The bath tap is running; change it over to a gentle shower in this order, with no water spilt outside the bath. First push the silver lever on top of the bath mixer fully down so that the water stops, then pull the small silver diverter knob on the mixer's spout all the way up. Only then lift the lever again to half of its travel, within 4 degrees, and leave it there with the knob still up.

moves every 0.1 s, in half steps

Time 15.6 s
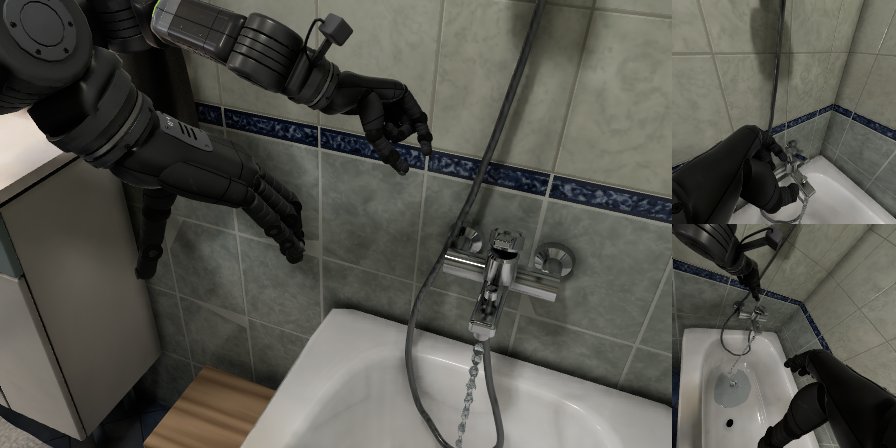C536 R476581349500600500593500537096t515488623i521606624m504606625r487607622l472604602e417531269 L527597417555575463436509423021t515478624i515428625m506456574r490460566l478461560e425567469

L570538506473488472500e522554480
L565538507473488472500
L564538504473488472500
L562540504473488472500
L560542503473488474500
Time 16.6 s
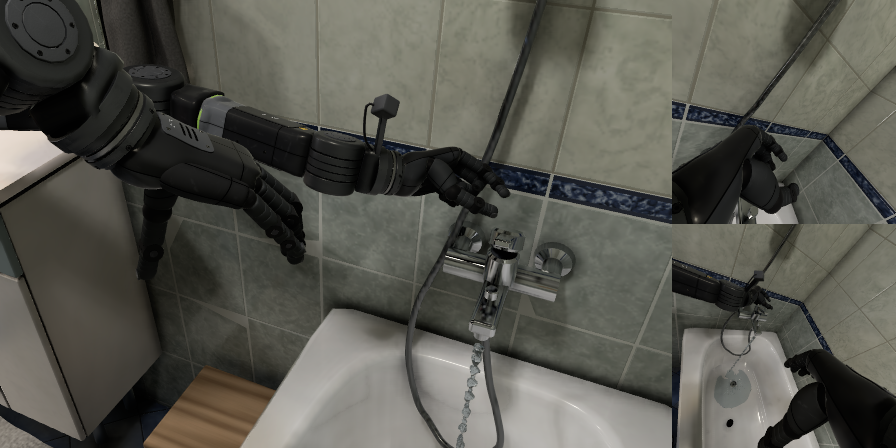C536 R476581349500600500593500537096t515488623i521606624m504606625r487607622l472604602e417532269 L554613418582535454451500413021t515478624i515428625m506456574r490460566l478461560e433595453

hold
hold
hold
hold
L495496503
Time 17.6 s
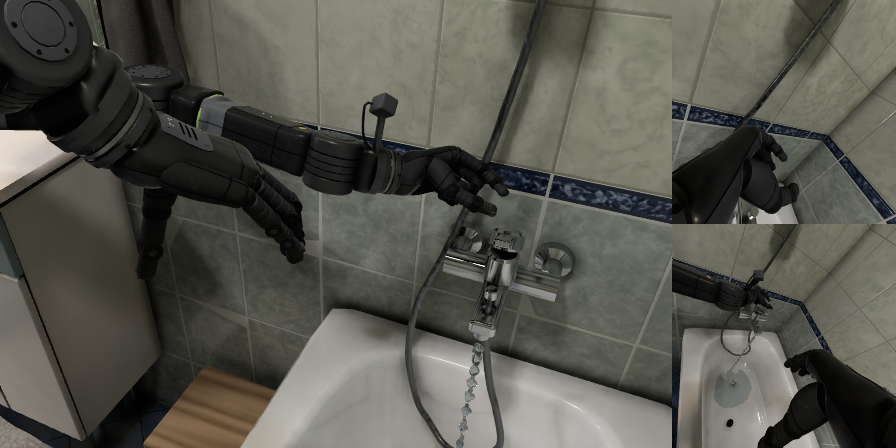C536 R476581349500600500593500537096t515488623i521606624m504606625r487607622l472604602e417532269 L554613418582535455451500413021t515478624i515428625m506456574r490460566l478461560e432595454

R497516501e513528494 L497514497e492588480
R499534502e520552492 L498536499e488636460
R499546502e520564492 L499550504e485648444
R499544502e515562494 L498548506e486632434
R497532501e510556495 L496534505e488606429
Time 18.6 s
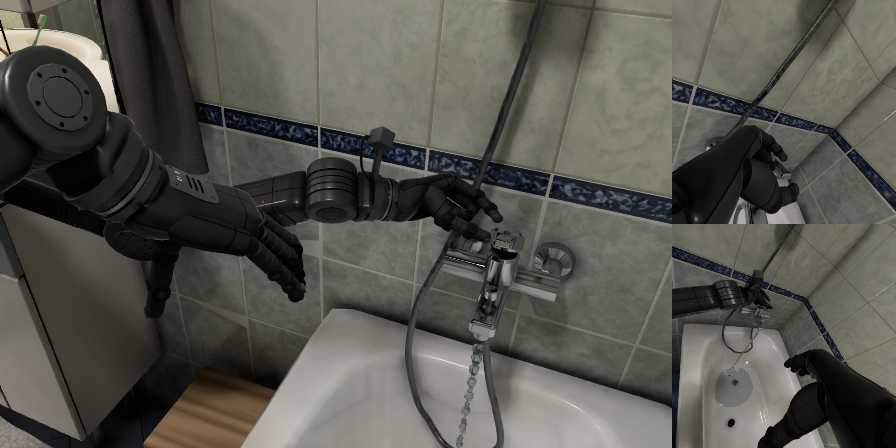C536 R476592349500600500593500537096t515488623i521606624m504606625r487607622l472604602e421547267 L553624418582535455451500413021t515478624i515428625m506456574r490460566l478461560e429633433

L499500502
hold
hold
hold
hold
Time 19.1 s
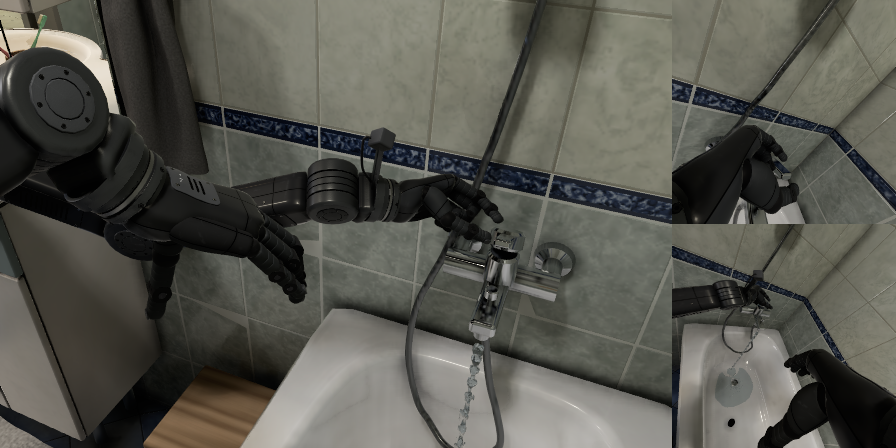C536 R476592349500600500593500537096t515488623i521606624m504606625r487607622l472604602e421548267 L554624418582535455451500413021t515478624i515428625m506456574r490460566l478461560e429633433

L498498499
L504506495498500499500e504492501
L509516491e507486504
L511524493e506486508
L506526494e505490510
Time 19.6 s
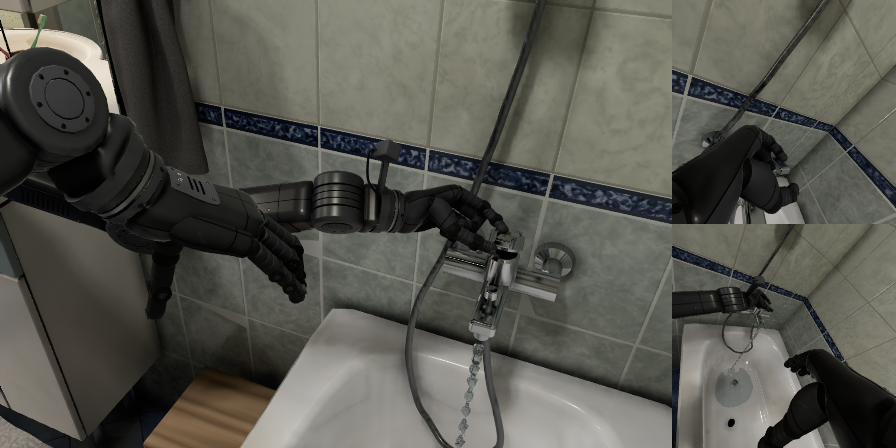C536 R476592349500600500593500537096t515488623i521606624m504606625r487607622l472604602e421547267 L556628416582534454451500413021t515478624i515428625m506456574r490460566l478461560e430631434

L501524492e501496509
L494522487e499502508
L491526484e497504508
L491528484e497504508
L492528487i499501500e497502508
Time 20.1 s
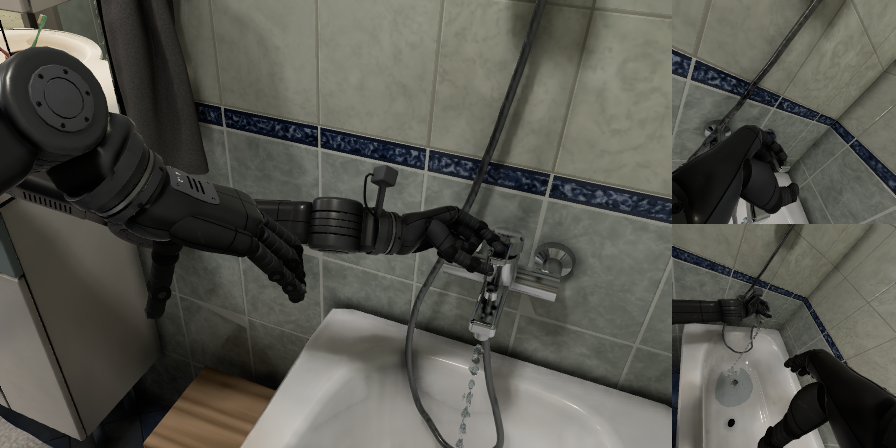C536 R476592349500600500593500537096t515488623i521606624m504606625r487607622l472604602e421548267 L555635413582534454452500412022t515478624i516427626m506456574r490460566l478461560e429631437

L493526489e499500508
L494524492e499500504
L495522496i499502499e499500502
L496514499
Li498503499
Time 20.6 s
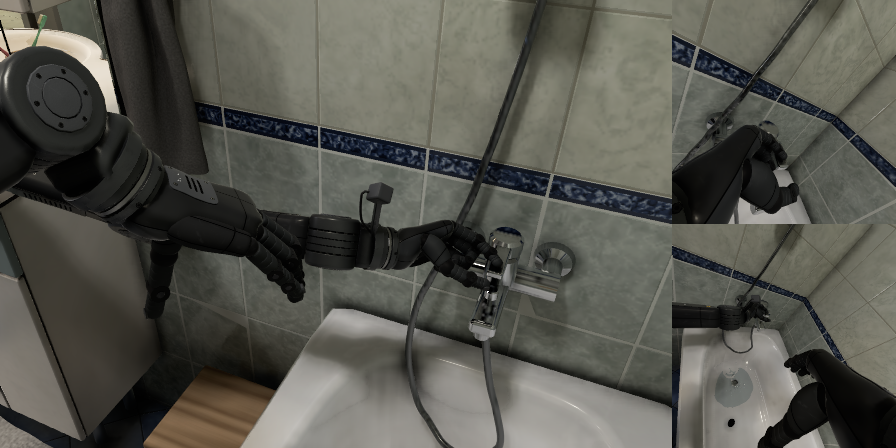C536 R476592349500600500593500537096t515488623i521606624m504606625r487607622l472604602e421547267 L554638411583533454451501413022t515478624i516426625m506456574r490460566l478461560e429631438

Li498504499
Li498505500
L497510503
L485504512i497506499e494508523
L473500523i497506499e489512547
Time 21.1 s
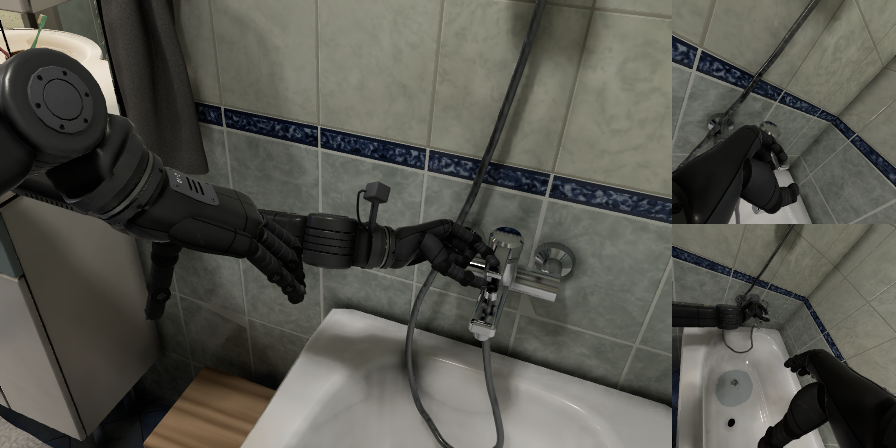C536 R476592348500600500593500537096t515488623i521606624m504606625r487607622l472604602e421547267 L552638412582533454451501413020t515478624i515430625m506456574r490460566l478461560e429632440

L471508530e486514554
L475522532e486510548
L487530527i500498500e490504535
L497534522i500497500e497494520
L508538513e504488506
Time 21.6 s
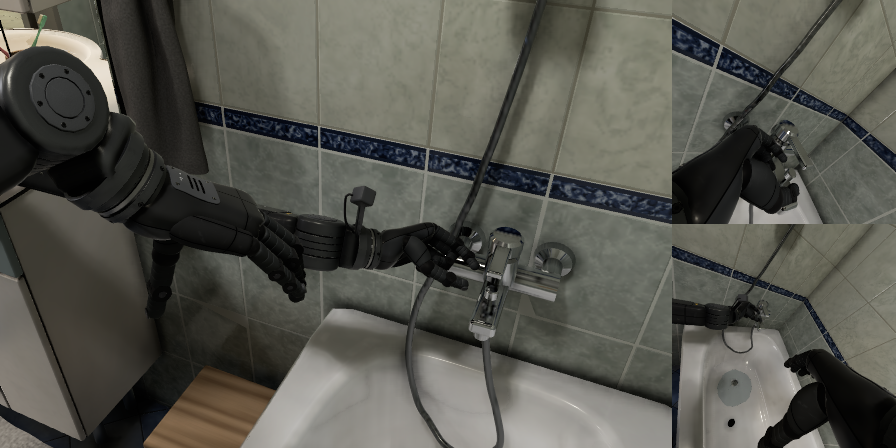C536 R476592349500600500593500537096t515488623i521606624m504606625r487607622l472604602e421547267 L549646418582534454452500413021t515478624i515429625m506456574r490460566l478461560e426634450

L516536508e511482491
L525532500i500499500e518476472
L529528495e521470456
L530518491e523464444
L527510490e522464442
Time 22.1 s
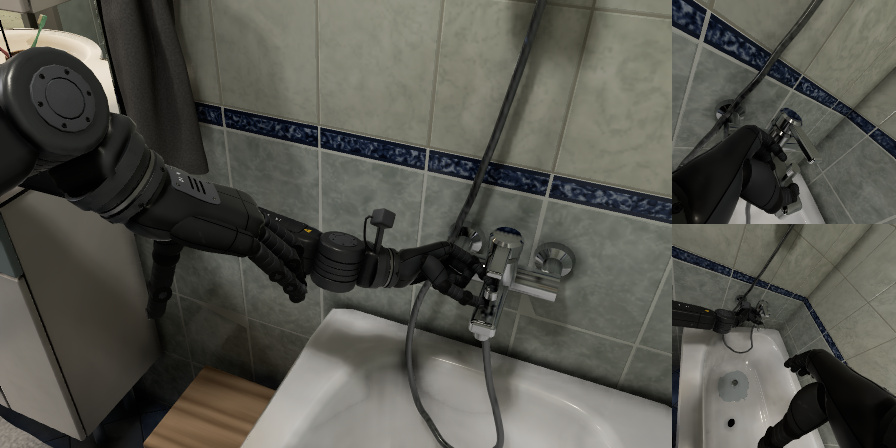C536 R476592349500600500593500537096t515488623i521606624m504606625r487607622l472604602e421547267 L556653417582534454451500413021t515478624i515428625m506456574r490460566l478461560e431627443

L515500494e513476460
L503498499
hold
hold
L497498501
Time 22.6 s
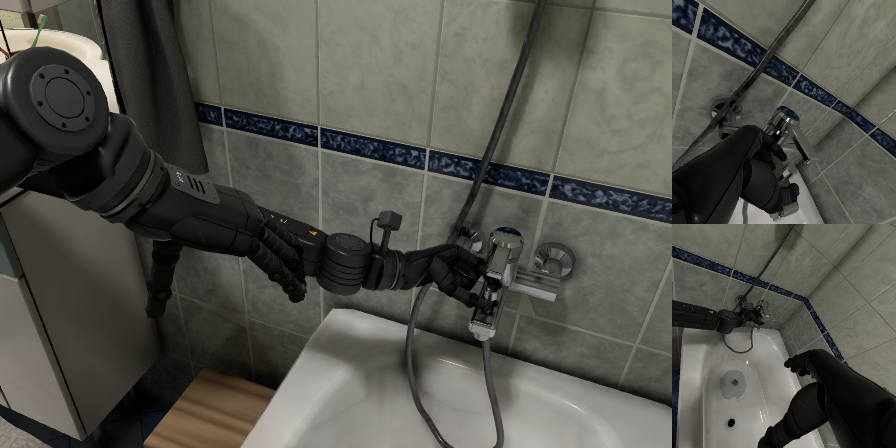C536 R476592349500600500593500537096t515488623i521606624m504606625r487607622l472604602e421547267 L558654417582534454451500413021t515478624i515428625m506456574r490460566l478461560e432625438

hold
Lt500495500i500505500
hold
hold
Lt500496500i500505500
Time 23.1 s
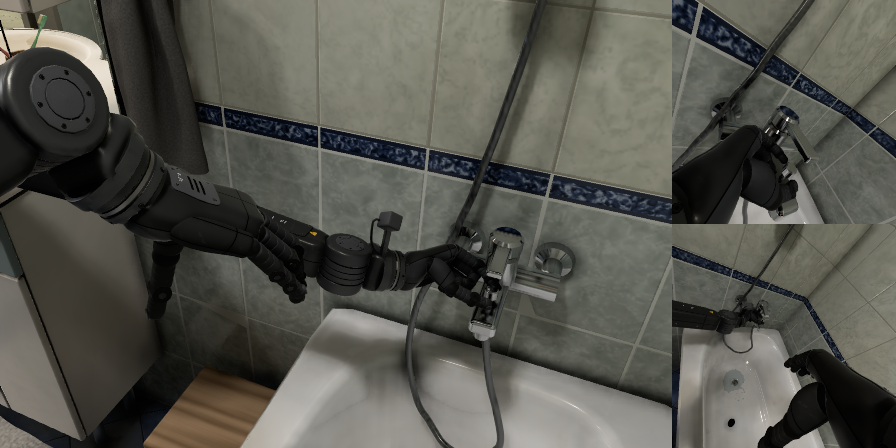C536 R476592349500600500593500537096t515488623i521606624m504606625r487607622l472604602e421547267 L558654417582534454451500413014t515474624i515432625m506456574r490460566l478461560e432625438

Lt500496500i500505500
Li500505500
Lt500496500i501505500
Lt500496500i501505500
Lt500501500i501503500
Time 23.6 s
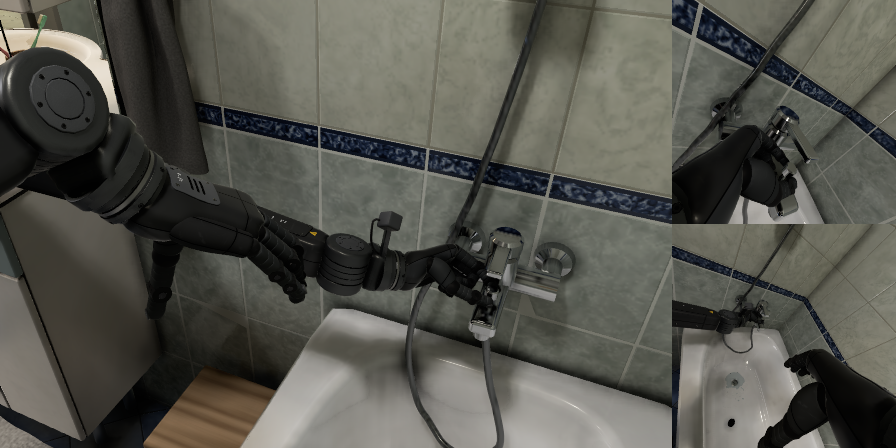C536 R476592349500600500593500537096t515488623i521606624m504606625r487607622l472604602e421547267 L558654417582534454451500413008t515470625i516438626m506456574r490460566l478461560e432625438

Lt500495498i500506498m500500499r500500499l501500499
Lt501488496i502512496m500500497r500500497l501500497
Lt501482494i502516494
Lm500500497r500500497
Lm500500497r500500497l501500498
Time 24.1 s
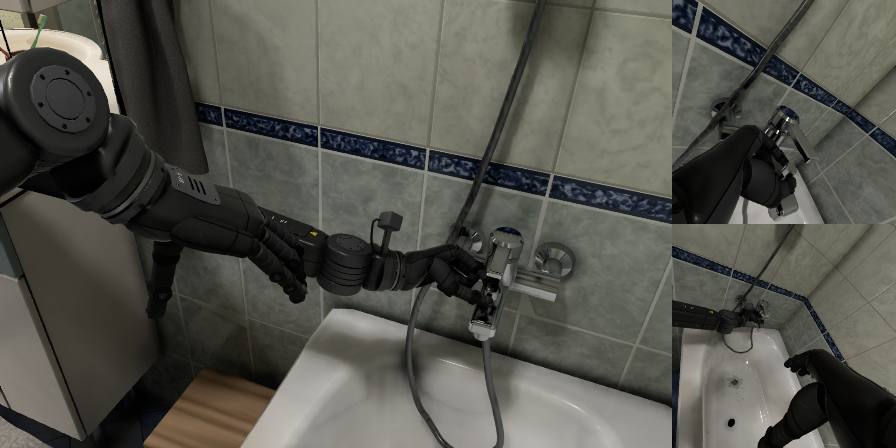C536 R476592349500600500593500537096t515488623i521606624m504606625r487607622l472604602e421547267 L558654417582534454451500413006t515469624i515439625m506456571r490460563l479461557e432624438

L497494501t502484495i503516494m500500497l501499498
L497488501m500500497r500500497l500500498
L497482501m500500497r500500497l500500498
L497480501
L496480501m500500497r500499497l500499498
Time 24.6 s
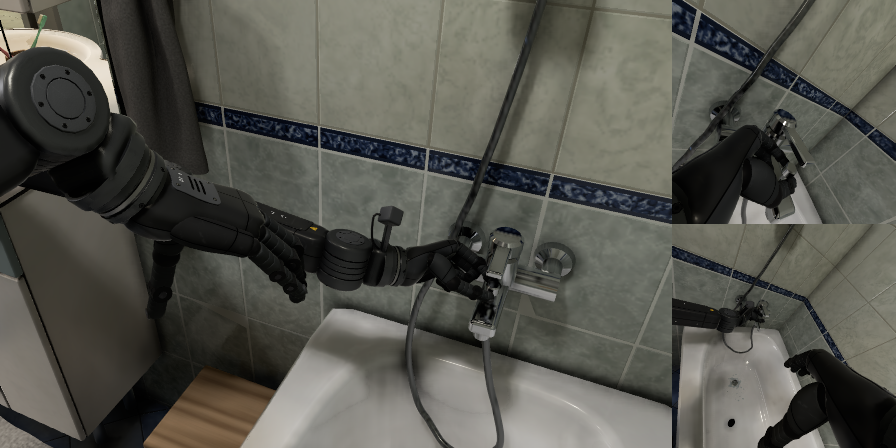C536 R476592349500600500593500537096t515488623i521606624m504606625r487607622l472604602e421547267 L558651417582534454451500413006t515469624i516440625m507456567r490460559l479460554e432624439

L496480501
L497484501m500500497l500499498
hold
Lm500499498r500499499l500499499
hold
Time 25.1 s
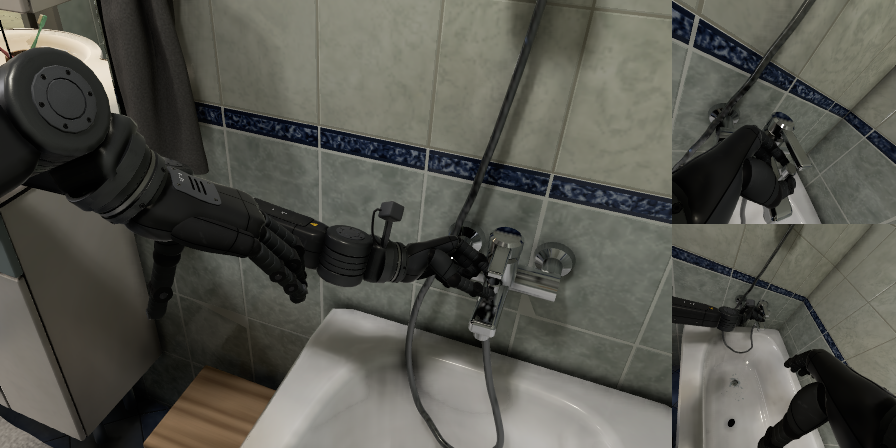C536 R477592349500600500593500537096t515488623i521606624m504606625r487607622l472604602e421547267 L558650417582534454451500413006t514469624i516440625m507455563r490459557l478459551e432624440

hold
L496494501t502492498i501508498
L496496501t501500500i500501500m500501501r500501500
Lt500501500i500499500
Lt501502500i500499500
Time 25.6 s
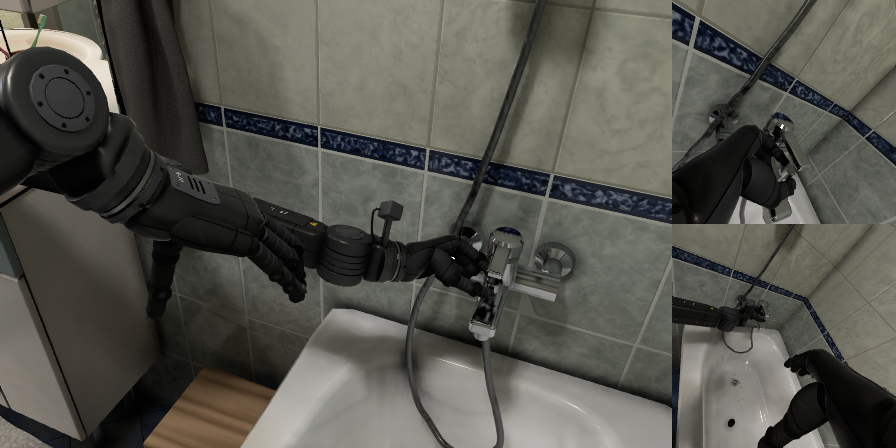C536 R476592349500600500593500537096t515488623i521606624m504606625r487607622l472604602e421547267 L558649417582534454451500413009t513470624i515438626m507456564r490459556l478458551e432624440

L496492501t501502500i500498500
L494486500t500503500i500498500
L491482497t500507500i500491499m500500502r500501502l500501501
L487484496t501506500i500490499m500503504r500501506l501503503e500494519
L485486493m500501507r500501505l500501504e502492520
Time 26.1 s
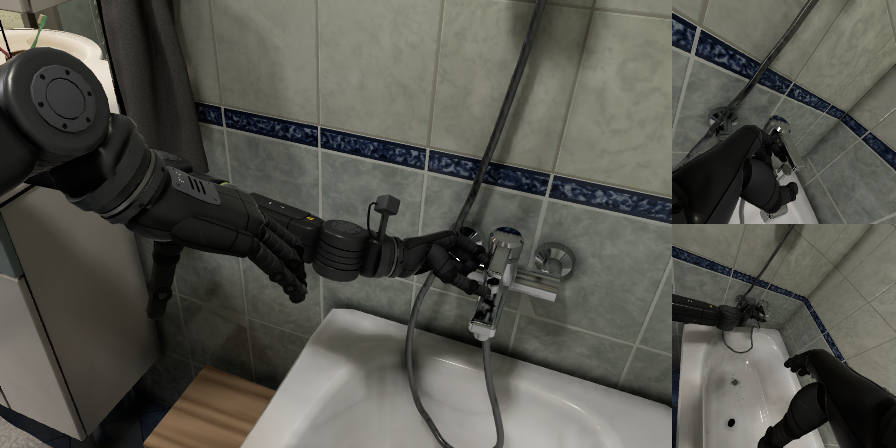C536 R476592349500600500593500537096t515488623i521606624m504606625r487607622l472604602e421547267 L556646415582534454451500413019t514477624i515428625m507458567r491460560l478461553e432623443

L485486493i500498500m500500506l500501503e500492519
L488484492m499499505r500500502l500500502
L488480492i500502501m499499504r500500502l500500502
L489480494
L491478495i501503500r500500502l501500502
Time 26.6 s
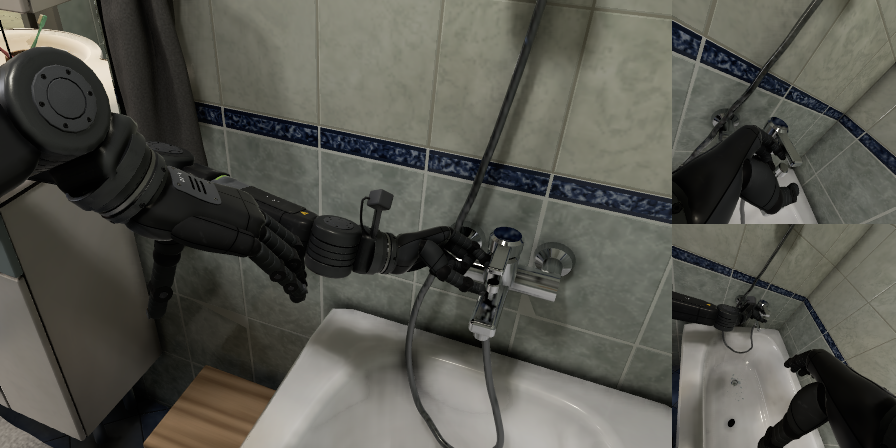C536 R477592349500600500593500537096t515488623i521606624m504606625r487607622l472604602e421548267 L554643414582534454452499412022t515478624i514425626m506457574r491461563l478460557e432622448

L495478496i501505500r500499503l501501503
L496482499r500500502
Li501505500r499499501
Li501505499
L498496499
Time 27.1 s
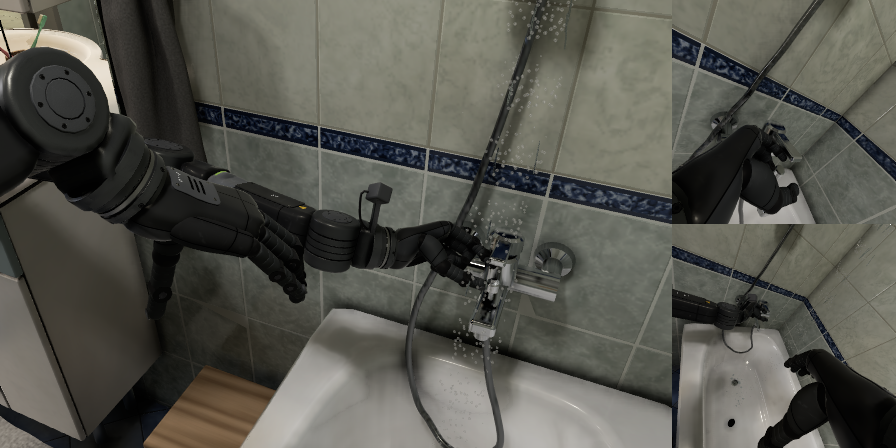C536 R476592349500600500593500537096t515488623i521606624m504606625r487607622l472604602e421548267 L553641414582534454452499413021t515478624i515428625m506457574r490460566l479461559e432622449

Li501504499
hold
hold
Li501502500
hold
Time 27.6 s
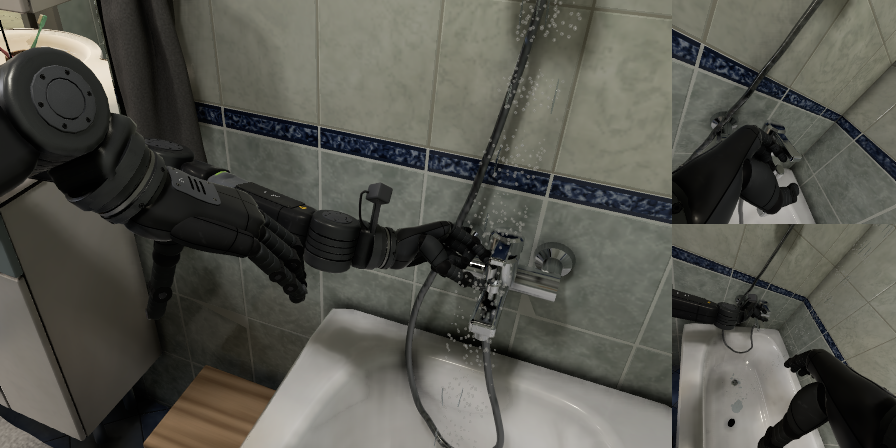C536 R476592349500600500593500537096t515488623i521606624m504606625r487607622l472604602e421548267 L553641413582534454452499413020t515478624i515429625m506457574r490460566l479461559e432622448

Li501501500
hold
hold
hold
hold
